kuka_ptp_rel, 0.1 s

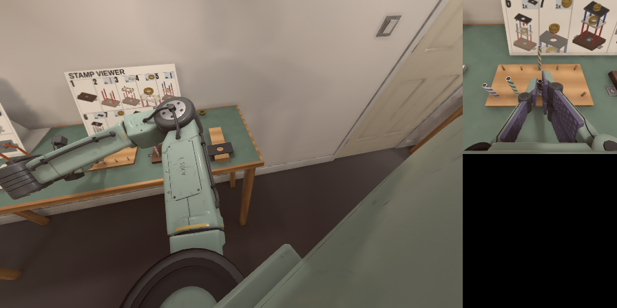R joints 26 102 -98 109 46 -94 -73, 834 147 69, 76 -31 -58, -37 -93 0, 7. Torso joints 586. Base. Camera 222 -44 515, 56 -38 -74, -56 -83 0

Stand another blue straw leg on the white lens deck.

PTP_REL {A1 2.28, A2 0.90, A3 1.43, A4 1.43, A5 0.88, A6 0.14, A7 -1.03}
GRIP(0.0)
